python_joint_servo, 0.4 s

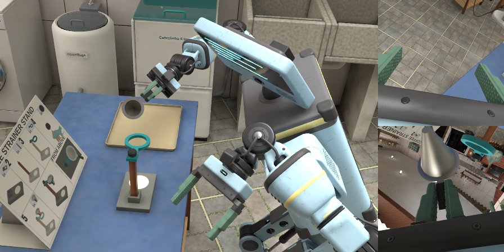R joints 136 67 -105 126 -76 5 133, 518 -130 281, 52 84 -14, -72 34 -61, 13. L joints 80 111 -3 138 81 -99 -108, 338 486 391, 62 55 -56, 65 -76 -1, 110. Torso joints 378. Base. Camera 340 1121 1091, 2 -80 -59, -100 -5 3
right.servo_j([2.373, 1.176, -1.834, 2.199, -1.322, 0.087, 2.324])
right.gripper.move(0.013)
left.servo_j([1.393, 1.935, -0.054, 2.409, 1.419, -1.720, -1.883])
left.gripper.move(0.110)
torso.move(0.378)
base.move(0.000, 0.000, 0.000)

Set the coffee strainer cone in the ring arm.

right.servo_j([2.621, 1.085, -2.197, 2.270, -1.094, -0.270, 2.223])
right.gripper.move(0.000)
left.servo_j([1.393, 1.936, -0.050, 2.407, 1.421, -1.720, -1.885])
torso.move(0.377)
